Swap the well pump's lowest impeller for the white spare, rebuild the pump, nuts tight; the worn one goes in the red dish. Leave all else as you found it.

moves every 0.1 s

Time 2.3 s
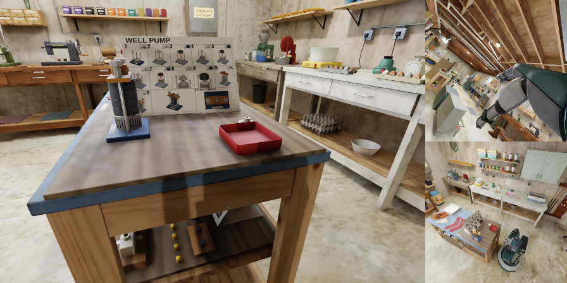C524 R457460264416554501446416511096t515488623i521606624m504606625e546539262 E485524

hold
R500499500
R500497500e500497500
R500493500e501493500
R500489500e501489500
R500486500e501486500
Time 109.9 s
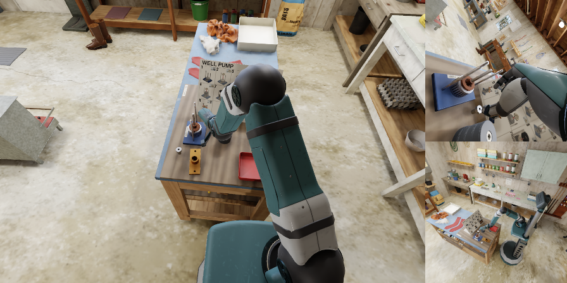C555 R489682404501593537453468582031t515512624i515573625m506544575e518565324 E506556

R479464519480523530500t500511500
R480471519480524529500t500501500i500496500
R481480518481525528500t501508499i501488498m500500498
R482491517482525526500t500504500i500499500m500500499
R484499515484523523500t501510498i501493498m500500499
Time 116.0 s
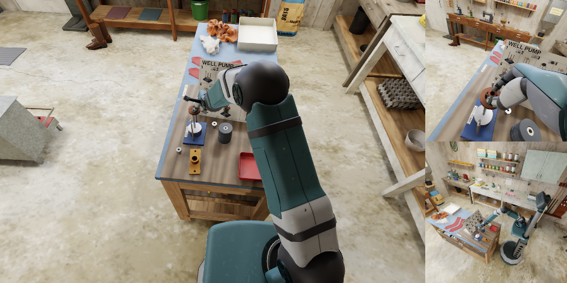C555 R478670412454588511523500597006t515532624i515561625m507544566e518562322 E506556

R532505475499504500500
R539513470499505500500
R541518468500505500500t500507498i501492498m500500499
R542521468500506500500t500509498i501491498m500501498
R541522468500506500500t500510497i502490497
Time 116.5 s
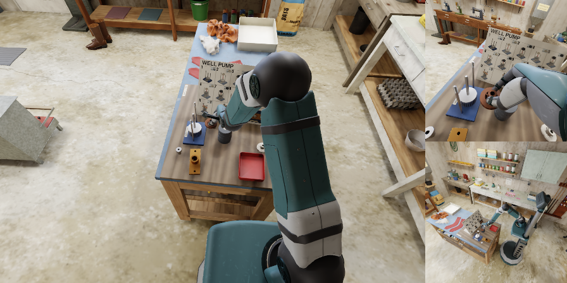C555 R496677398454588515531500595006t515532624i515561626m507544565e525556320 E506556

R541523468500506500500t501512497i502489497m500501498
R541524469499507500500t501513496i502487495
R542524469499507500500
R542523469500508500500t501513496
R542524468500508500500t501512496i502489496m500500499
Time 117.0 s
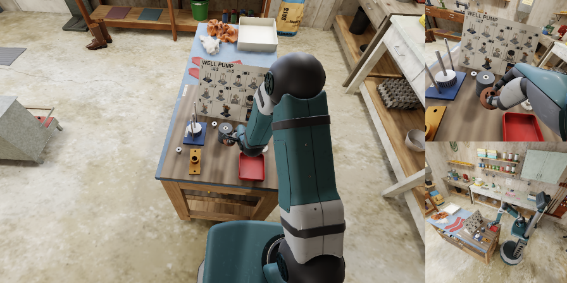C555 R519690380457588521544500590006t515532624i516560625m507545563e533559323 E506556

R542524468500509500500t501513496i502488496
R541523469499509500500
R540523470499509500500i502487496
R536521473500509499500
R531517477500508499500t501512497i502488497
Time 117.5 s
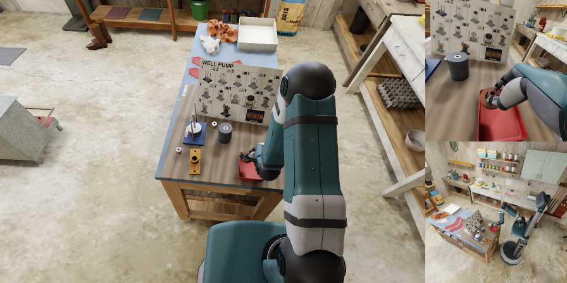C555 R538701365461588528558500582006t515532624i515561625m507545562e544568330 E506556

R523513483500506500500t501513496i502487496
R515508489500504500500t501509497i502491497
R509504494t501505499i501494498m500500501
R505502497500501500500
Rm500499502
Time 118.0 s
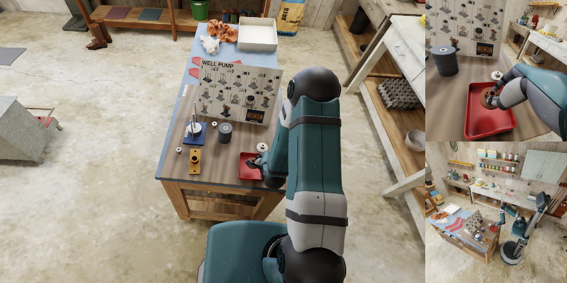C555 R544705361462588530562500578007t515531624i516561625m507545563e549572332 E506556

R501500500500500500500t500507498
hold
hold
hold
R500509502
